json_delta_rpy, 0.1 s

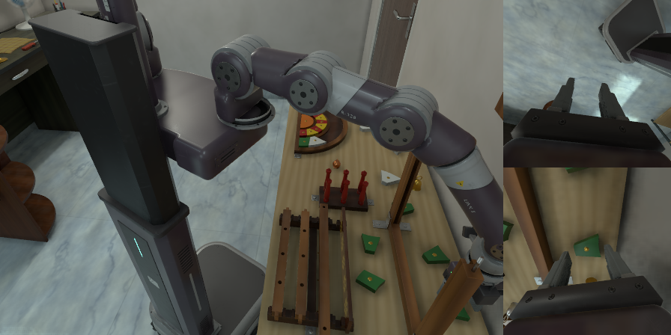R 96 -717 43, 0 0 -100, 60 -80 0, 62. L 150 382 152, 0 0 -100, -76 -65 0, 47. Base. Camera -438 -603 745, 59 48 -65, 60 -80 -4

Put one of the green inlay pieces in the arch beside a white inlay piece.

{"right": {"position": {"x": 0.2, "y": 0.4, "z": -5.9}}}
